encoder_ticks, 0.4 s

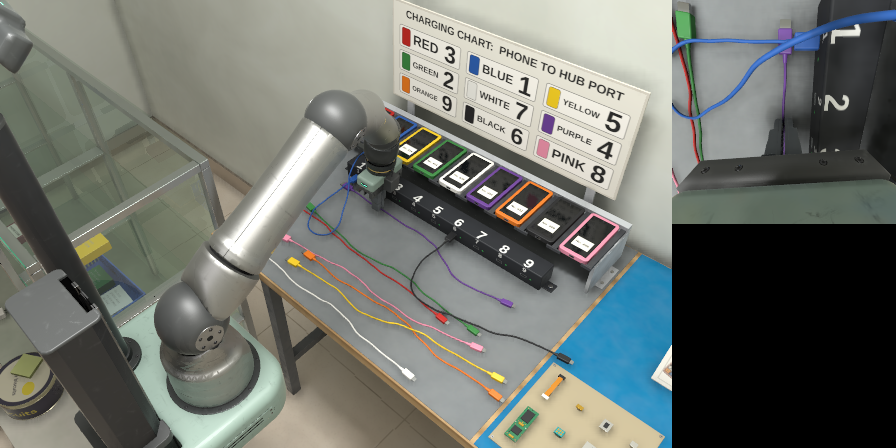R joints 5 53 26 88 -23 44 -67, 609 144 836, -1 8 -100, 100 8 0, 3. Torso joints 535. Base. Camera -172 -628 1879, 45 54 -71, 72 -69 -7
2102,2652,2340,3048,1790,2545,1288,3,535,0,0,2048

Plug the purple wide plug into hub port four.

2134,2640,2345,3073,1787,2538,1258,0,535,0,0,2048
